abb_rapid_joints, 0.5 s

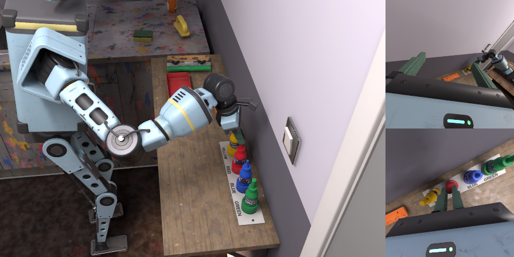R joints 64 59 -38 91 -124 92 39, 538 -482 1056, 36 -15 -92, -36 -93 1, 13. L joints 85 75 -55 126 91 -25 -165, 473 211 1312, 67 -73 -11, -72 -68 13, 110. Torso joints 505. Base. Camera 178 -1293 1898, 18 72 -68, 97 -24 0
T_ROB_R: MoveAbsJ [64.1,59.1,-37.6,91.4,-123.6,92.3,38.8], vmax, fine, tool0;
T_ROB_R: g_MoveTo 12.7;
T_ROB_L: MoveAbsJ [85.1,75.3,-55.3,125.6,90.7,-24.6,-164.8], vmax, fine, tool0;
T_ROB_L: g_MoveTo 110.0;
Set_torso [504.9];
Set_base [0.0,0.0,0.0];

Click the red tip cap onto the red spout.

T_ROB_R: MoveAbsJ [62.3,59.2,-37.8,91.2,-123.8,90.4,39.0], vmax, fine, tool0;
T_ROB_R: g_MoveTo 0.4;
T_ROB_L: MoveAbsJ [85.1,75.3,-55.3,125.6,90.6,-24.6,-164.7], vmax, fine, tool0;
